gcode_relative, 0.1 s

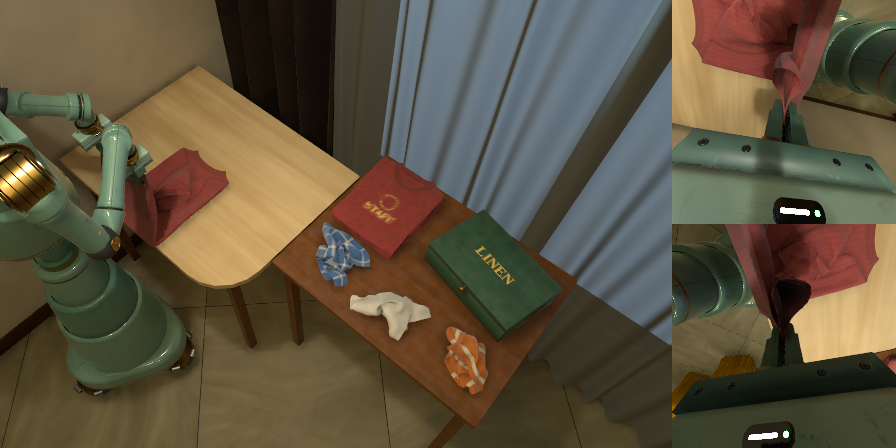R 309 -94 270, 6 0 -100, 100 -1 6, 5. L 310 88 269, 6 0 -100, -100 0 -6, 6. Base. Camera -68 -1189 1615, 41 34 -84, 66 -75 2

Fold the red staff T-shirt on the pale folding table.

T1 G91 G1 X0.0 Y0.0 Z0.0 A0.0 B0.0 C0.0 S4.2
T2 G91 G1 X0.0 Y0.0 Z0.0 A0.0 B0.0 C0.0 S4.3
M100 (base) 8.4 -0.3 0.0
